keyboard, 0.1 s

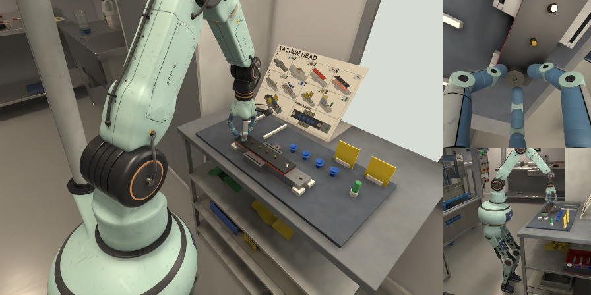R 68 526 750, 0 100 0, -83 0 -56, 32, tips 0 -23 147, 21 12 146, -21 12 146. Base. Camera 597, -1 62 79, 100 2 0

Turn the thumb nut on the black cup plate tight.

> x6 thumb 0 -2 -1
